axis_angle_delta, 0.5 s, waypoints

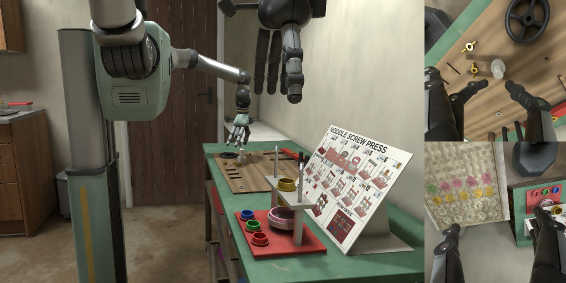R 376 -544 441, 0 0 -100, 0 100 0, 126, tips 0 -75 145, 23 74 147, 0 74 147, -23 74 147. L 437 500 113, -1 -1 -100, 61 79 -2, 29, tips 0 27 144, 23 -99 133, 0 -20 145, -23 -98 133. Base. Camera 263 -1028 469, 2 97 -22, 100 -2 -1

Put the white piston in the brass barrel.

right position: 0.0 0.0 -0.1; rotation: 0.92 0.37 0.10 0.1; ring: 0.0 0.0 0.0
left position: -0.2 1.2 -0.4; rotation: 0.89 -0.45 0.10 0.6; gripper: 3.6; thumb: 0.0 0.1 0.1; index: 0.0 -0.4 -0.4; middle: 0.0 -0.6 0.1; ring: 0.0 -0.4 -0.4
base: 0.0 0.0 0.0
